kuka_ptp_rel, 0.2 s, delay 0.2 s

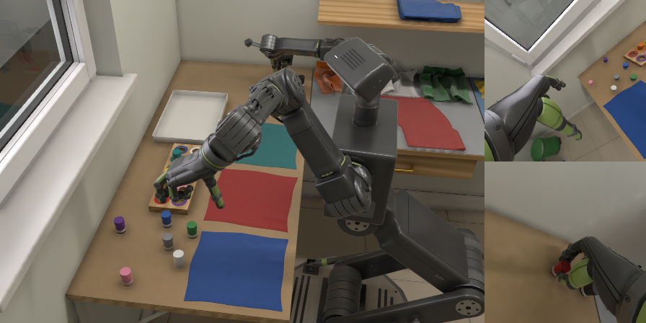R joints 98 81 -104 74 -132 92 -81, 374 -720 41, -3 -13 -99, -26 -95 14, 22, tips 15 28 124, 24 63 125, 6 65 125, -10 40 59, -21 39 54. L joints 146 -5 86 82 -109 -98 -79, 349 474 393, 0 0 -100, -100 0 0, 96, tips 15 12 123, 23 -106 124, 6 -106 125, -10 -40 66, -22 -39 60. Torso joints 223. Base. Camera 52 1250 1141, 19 -76 -62, -97 -23 -1

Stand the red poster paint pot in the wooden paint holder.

R: PTP_REL {A1 1.19, A2 0.31, A3 0.96, A4 2.44, A5 -0.52, A6 1.95, A7 -0.97}
R: GRIP(7.0)
